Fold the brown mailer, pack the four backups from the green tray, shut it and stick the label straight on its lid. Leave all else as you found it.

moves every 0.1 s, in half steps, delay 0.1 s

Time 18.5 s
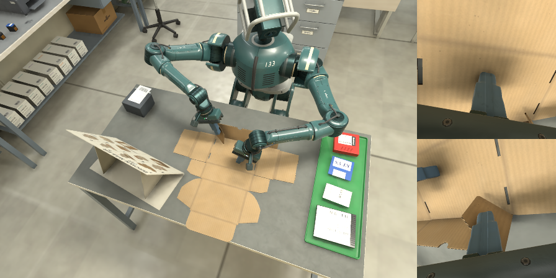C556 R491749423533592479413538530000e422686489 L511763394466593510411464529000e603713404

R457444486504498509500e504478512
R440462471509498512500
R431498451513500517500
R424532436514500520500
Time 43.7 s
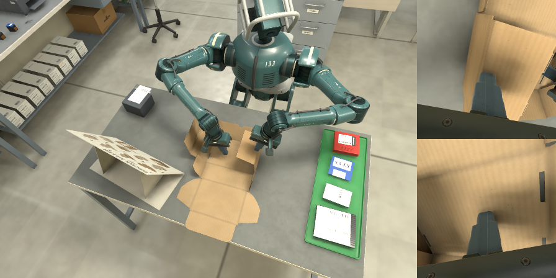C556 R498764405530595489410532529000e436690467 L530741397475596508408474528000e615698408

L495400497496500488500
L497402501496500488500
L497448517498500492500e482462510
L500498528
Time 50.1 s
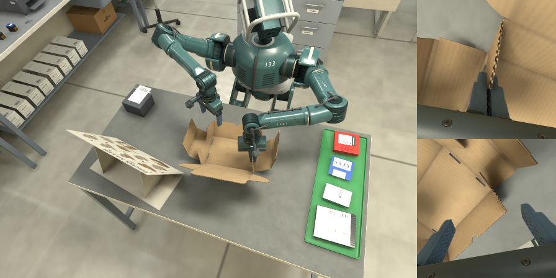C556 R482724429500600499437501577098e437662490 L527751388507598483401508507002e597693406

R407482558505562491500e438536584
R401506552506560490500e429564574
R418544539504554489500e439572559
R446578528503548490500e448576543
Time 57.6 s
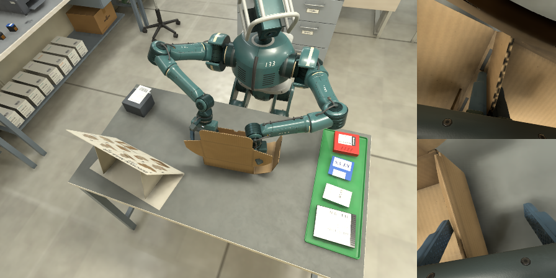C556 R473755411490593464404500528101e429679482 L528763394502600498400502502003e599701405

hold
R497502498
R497502498500502500460
R502502497500502500460
R506502494499502502460
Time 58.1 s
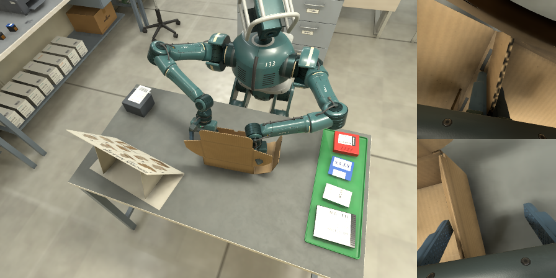C556 R473755411491592463403500525101e429679482 L528763394502600498400502502003e599701405

R506502494499502502460
R503502495497502501460
R503502495497504501460
R503500495498504503460
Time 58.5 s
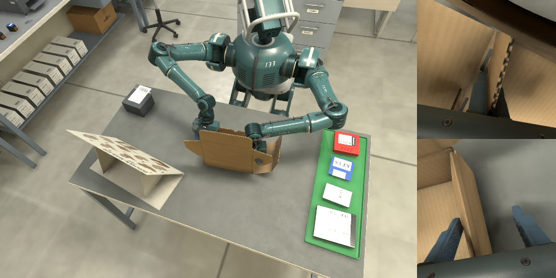C556 R475756410491592461403501525066e430679481 L527763394502600498400502502003e599701405

R501500494498502503460
R501500494498502503460
R500498496498504503461
R500498496498504503500
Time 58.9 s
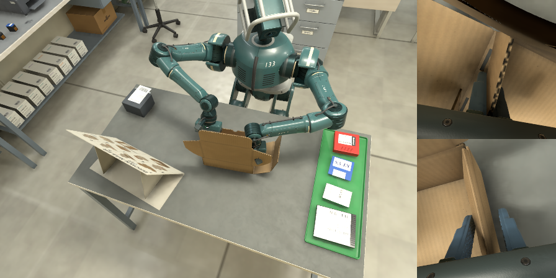C556 R478756409491591459403501525030e431679479 L527763394501600498400501502003e599701405

R499498495498502503500
R507498492496502502500
R510498492
hold
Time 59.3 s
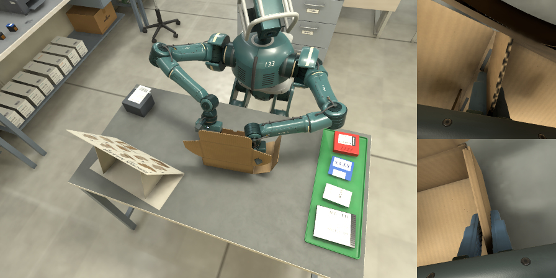C556 R478756409490590458403501525013e432679479 L527763394502600498400502502003e599701405

hold
hold
hold
R508510491498504503505
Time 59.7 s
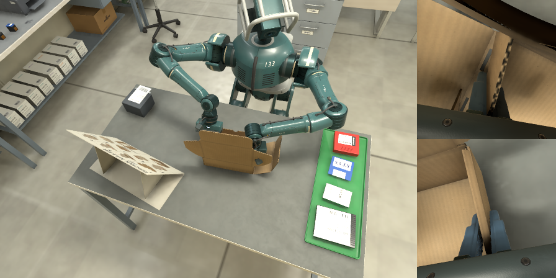C556 R478756409490590458403501525011e432679478 L527763394502600498400502502003e599701405

R508520491
R507530492499504502505
R509540494
R508546495
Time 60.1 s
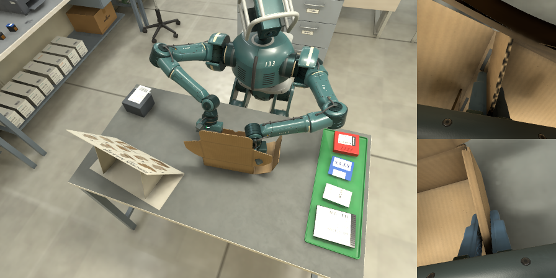C556 R478756408490590457403501525012e432679478 L527763394502600498400502502003e599701405

R508548498
R508550498e513514475
R508550498e516510474
hold
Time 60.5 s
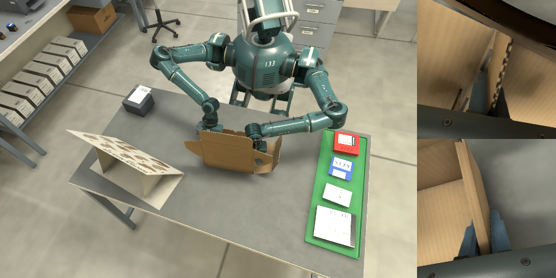C556 R478760408490590457403501525012e432681476 L527763394502600498400502502003e599701405

hold
R508542495
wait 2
R508530495498500503508
R508520495
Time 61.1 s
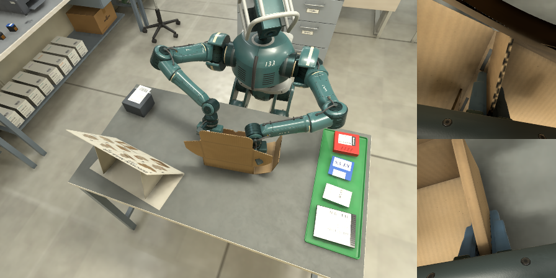C556 R478761408490590459403501526012e433681476 L527763394502600498400502502003e599701405

R508510495496502502500
R508500495
R508492495
R509486496
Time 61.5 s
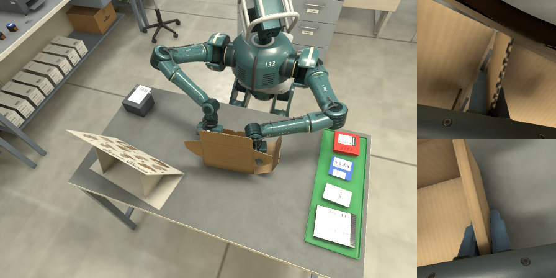C556 R478761408490590458403500525013e432681476 L527763394502600498400502502003e600701405

R509488496
hold
R508496495
hold
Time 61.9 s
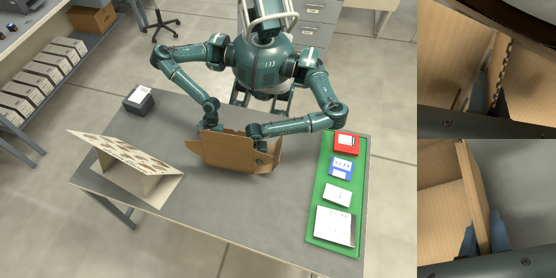C556 R479760408489590457403500525012e433680477 L528763394501600499400501502003e600701405

hold
R507496497500502500490
hold
R508496495501500498495
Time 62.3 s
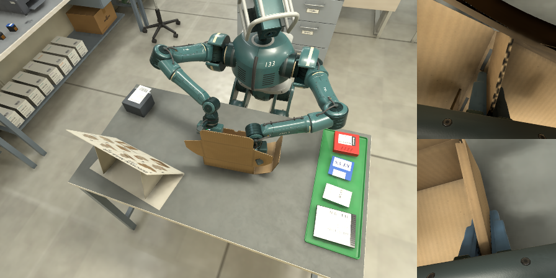C556 R478759408488590457403500526010e433680477 L528763394501600499400501502003e600701405

R508496495501502498495
hold
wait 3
R508506495500502500504
R508516495
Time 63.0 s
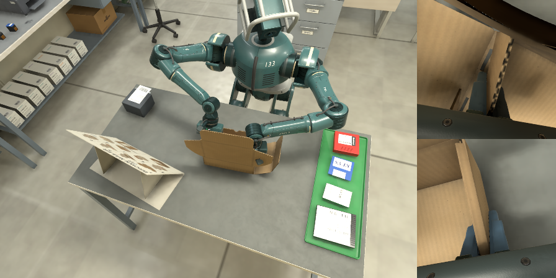C556 R478760408489590457403500525009e432680477 L528763394501600499400501502003e600701405

R508522495
R508532495
R508540495
R508548495
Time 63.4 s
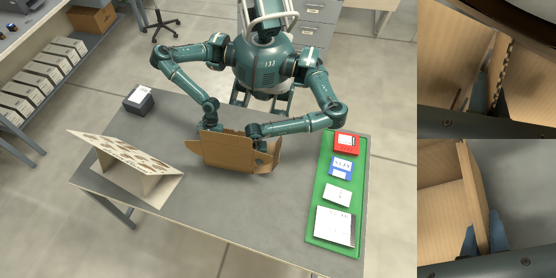C556 R478760408489589456403500524009e432681476 L528763394502600498400502502003e599701405

R508548495503504499504
hold
hold
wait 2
L504520505501502494527
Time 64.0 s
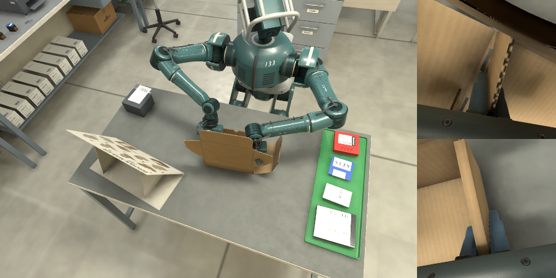C556 R478761408490590457403500525009e432681476 L528763394502600498400502502003e599701405

L504512505
L500504504
L501498503
L503498499
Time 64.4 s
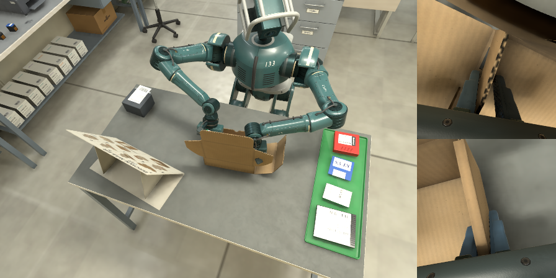C556 R479761408490590457403501524010e432681476 L528763395503600498400503503026e599701405

hold
hold
hold
hold
R502538497 L498472492495500501530
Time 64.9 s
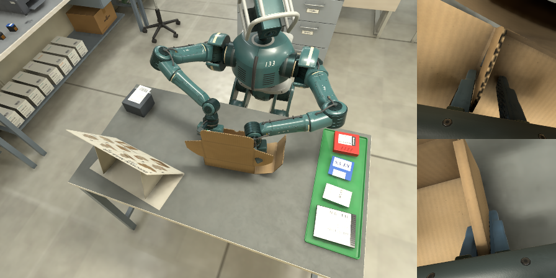C556 R479761408490590458403501524009e432681476 L528762395504600499400504503030e599700405

R502536497 L497438489485500505500
R502532497 L496416491478498505500
R502530497 L501408491480500506500e517446515
R502528497 L515404490493510515500e546460516
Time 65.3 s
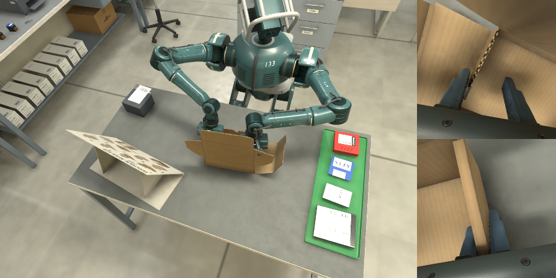C556 R479761408490590458403501524009e432681476 L528750394502599488400502502051e601694406

L536406491512522523500e574484517
L556414489524530531500e594506519
L570426489529532536500
L589460481528524543500
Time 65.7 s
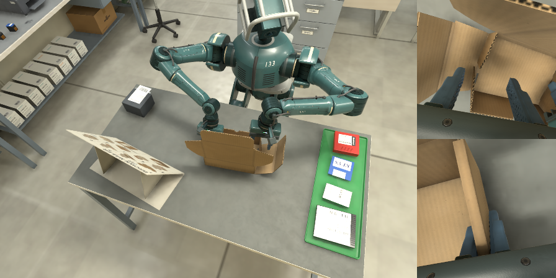C556 R479761408490590458403501524009e432681476 L535729393483598494402484516060e616689410

L603496473521512546500
L607518469517504545500
L605530470513502545500
L592548471513500545500
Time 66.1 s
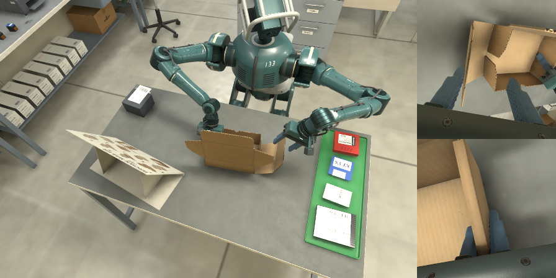C556 R479761408490590458403501524009e432681476 L557724388451586513416450522060e642702420

L575568477514500543500
L546590486511500539500
L516602493508500533500e523528528
L480596502508500526500e502522504
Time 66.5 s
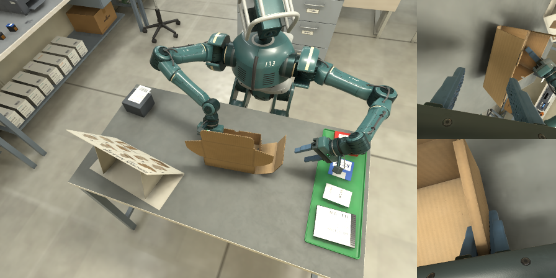C556 R479761408490590458403501524009e432681476 L573738384426564519438423516060e656713433

L449578511506500520500e492520490
L429548518503500511500
L418522520500500504500
L413508520
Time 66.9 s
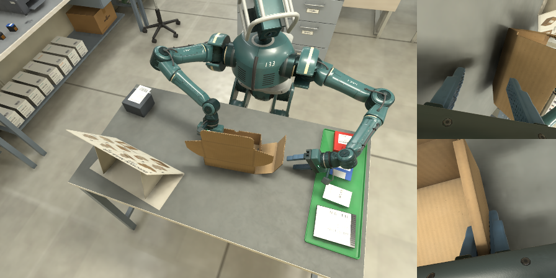C556 R479761408490590458403501524009e432681476 L564754386416550522451414513060e655717432

L419502519
L438488514
L456484511
L463480508501502491500
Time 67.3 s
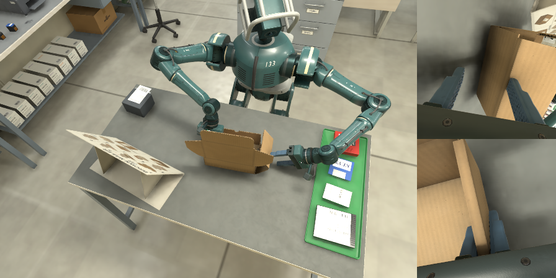C556 R479761408490590458403500524009e432682476 L548751390415548521453413513061e650718427

L470476507500502488500e484480483
L484482504e490482489
L494494499499500497500
hold
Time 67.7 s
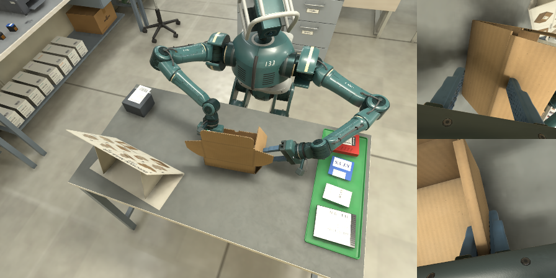C556 R479761408490590458403500524009e432681476 L542746392418552522449415513060e647715424

hold
L478494501497500489500
L456484506495500478500
L444490511490500473500
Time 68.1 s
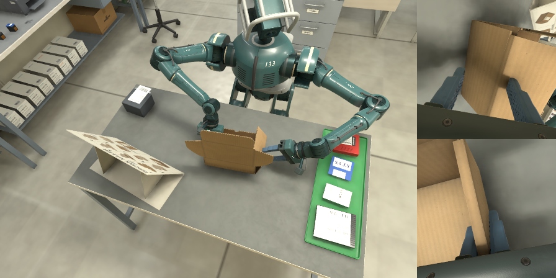C556 R479761408490590458403500524009e432681476 L540746393420556521446417514060e646714423

L444500511486500473500
L455508508483498471500
L469514505477496468500
L480516502473496463500e450448479
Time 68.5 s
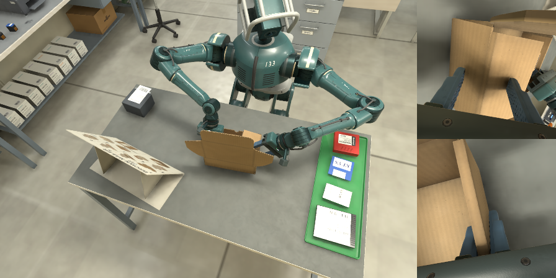C556 R479761408490590458403500524009e432681476 L529744395433573514430432521060e635707415

L487516499471496459500e441440481
L489516498470494461500
L489516498469492463500
L491518499468490464500
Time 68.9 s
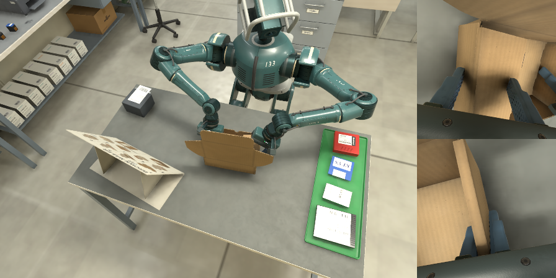C556 R479761408490590458403500525009e432681476 L527747396458590493413461530061e623695411

L492518502469490467500
L496516502475492476500
L498512503483494482500
L496510502492496490500e471484501
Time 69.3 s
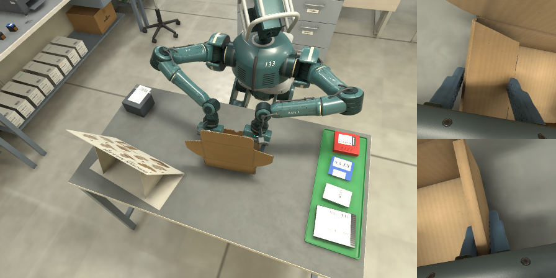C556 R479761408490590458403500525009e432681476 L526750395481594470405489528061e609686409

hold
L496506502
hold
L498506503503502502460
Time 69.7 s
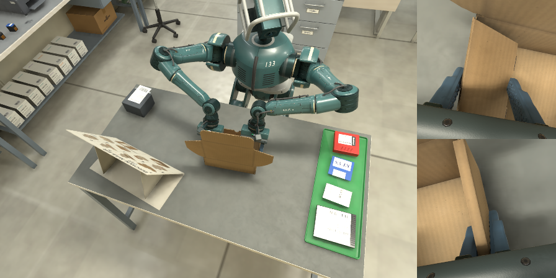C556 R479761408490590458403500525009e432681476 L526751396488592463403497526061e605684410

L502508501502502501460
L504512500500500500460
L504514500500500500490
L502516501499502502490
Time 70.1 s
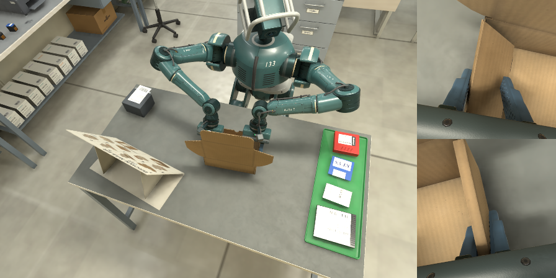C556 R479761408490590458403500524009e432681476 L529751395489591461403499525038e606684410

L505518499499502502490
L509518496500502500490
L509518496500502500490
L509516496500500500490
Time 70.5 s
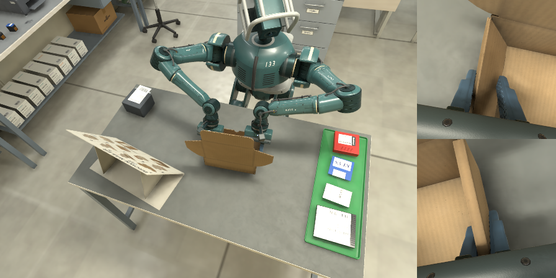C556 R479761408490590458403500525009e432681476 L530753395489590458403500525028e607684410

L509516496501500498490
L507514497503500499490
L504512498503500499490
L501510498504502498490
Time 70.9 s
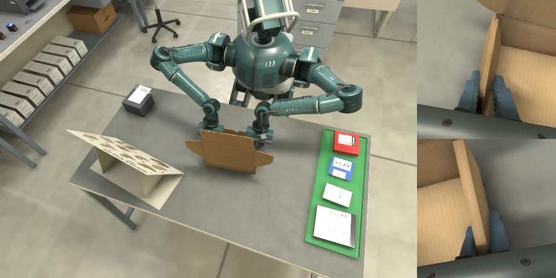C556 R479761408490590458403500525009e432681476 L531754394488589456403499525019e608685410

L501510498504502498491
L501510498504502498491
L501510498504502498492
L498510499504502498492
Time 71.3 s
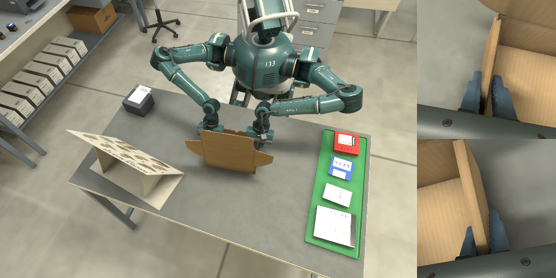C556 R479761408490590458403500525009e432681476 L531754394489589456403500525015e609685410

L498510499503502499493
L498510499503502499493
hold
hold
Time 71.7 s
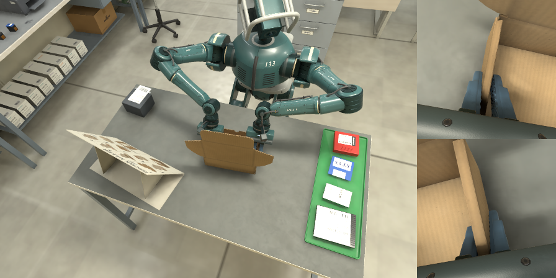C556 R479761408490590458403500525009e432681476 L532754394489589456403500524013e609685410

hold
hold
L496510500504502498505
L496520500
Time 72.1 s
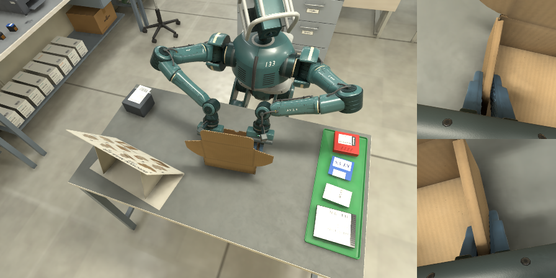C556 R479761408490590458403500525009e432681476 L532754394489589456403500524012e609685410

L496530500
L496540500
L496548500505504499500
L495552501
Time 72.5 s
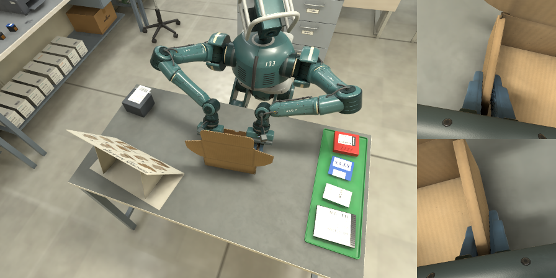C556 R479761408490590458403500525009e432681476 L532756394489589455403500524012e608686409

L495550501
L495550501e492516493
L495552501
L495548501
